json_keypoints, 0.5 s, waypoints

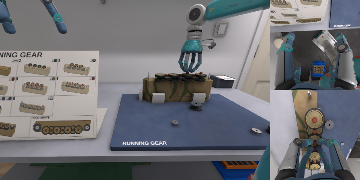R 356 -599 979, 0 1 -100, -5 100 1, 17, tips 0 -15 122, 15 0 122, 0 15 122, -15 0 122. L 415 -51 1112, 0 0 -100, 0 -100 0, 126, tips 0 73 123, 73 0 123, 0 -73 123, -73 0 123. Base. Head -43 21. Camera 145 -63 1077, 68 -64 -36, -68 -73 0
{"right": {"points": [356.4, -600.3, 1099.1, 356.8, -617.0, 978.9, 355.1, -580.2, 979.4], "thumb": [0.0, -15.3, 122.1], "index": [15.0, 0.0, 122.4], "middle": [0.0, 15.0, 122.4], "ring": [-15.1, 0.0, 122.1]}, "left": {"points": [415.5, -51.5, 1232.1, 415.3, -124.5, 1112.1, 415.3, 21.6, 1112.1], "thumb": [0.0, 72.7, 123.1], "index": [72.8, 0.0, 123.1], "middle": [0.0, -72.8, 123.1], "ring": [-72.8, 0.0, 123.1]}, "base": [0.0, 0.0, 0.000], "head": [-0.749, 0.366]}

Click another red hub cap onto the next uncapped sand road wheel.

{"right": {"points": [357.1, -600.4, 1105.8, 357.4, -614.3, 985.6, 356.0, -583.1, 986.1], "thumb": [0.0, -11.3, 123.0], "index": [21.9, 0.0, 122.9], "middle": [0.0, 13.2, 122.9], "ring": [-13.1, 0.0, 123.0]}, "left": {"points": [415.5, -51.7, 1232.0, 415.4, -124.7, 1112.0, 415.4, 21.4, 1112.0]}, "base": [-0.1, -0.1, 0.000]}
